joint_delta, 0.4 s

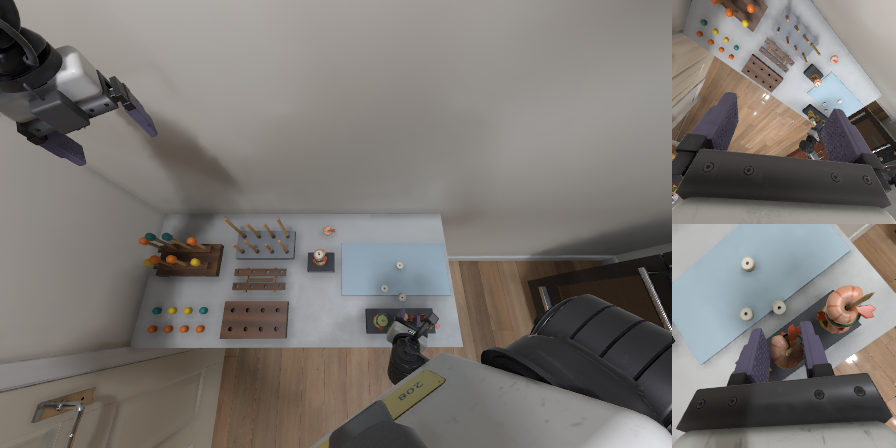R joints -43 17 -37 119 -55 -86 -73, 99 -216 140, 35 -57 -74, -85 -53 0, 36. L joints 107 26 -92 79 -76 98 -127, 593 134 637, 0 0 -100, 0 -100 0, 94. Torso joints 742. Base. Head -30 69. Camera 208 -28 925, 31 -18 -93, -50 -86 0

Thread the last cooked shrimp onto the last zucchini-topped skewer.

R500501500499501501500515 B500500500
